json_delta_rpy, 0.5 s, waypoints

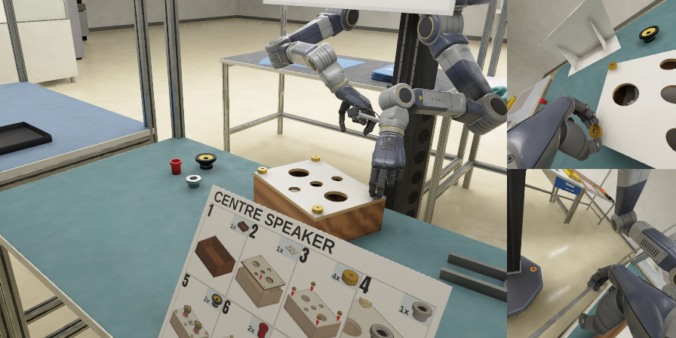R 346 163 1003, 0 0 -100, -67 74 0, 50, tips 14 14 124, 23 79 125, 6 80 125, -10 40 66, -22 39 59. L 494 398 936, 0 0 -100, -78 -63 0, 22, tips 14 -26 124, 24 -63 126, 7 -63 125, -10 -40 66, -21 -39 59. Base. Camera 1300 1060 1433, -50 -76 -41, -84 55 1

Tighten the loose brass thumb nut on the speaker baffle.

{"right": {"position": {"x": 0.2, "y": 0.0, "z": 0.0}, "grip": 0.53, "thumb": {"thumb_x": 0.1, "thumb_y": -0.2, "thumb_z": -0.2}, "index": {"index_x": 0.0, "index_y": 0.1, "index_z": 0.0}, "middle": {"middle_x": 0.0, "middle_y": 0.1, "middle_z": 0.0}, "ring": {"ring_x": 0.0, "ring_y": 0.1, "ring_z": 0.1}, "little": {"little_x": 0.2, "little_y": 0.0, "little_z": 0.0}}, "left": {"position": {"x": 0.0, "y": -0.2, "z": -0.3}, "grip": 0.04, "thumb": {"thumb_x": 1.1, "thumb_y": -10.4, "thumb_z": -2.0}, "index": {"index_x": -1.2, "index_y": 6.8, "index_z": -1.7}, "middle": {"middle_x": -0.9, "middle_y": 5.8, "middle_z": -1.4}, "ring": {"ring_x": 0.0, "ring_y": -0.1, "ring_z": -2.9}, "little": {"little_x": 1.0, "little_y": 0.0, "little_z": -2.9}}, "base": {"forward": -0.1, "left": 0.0, "turn_left": 0.0}}
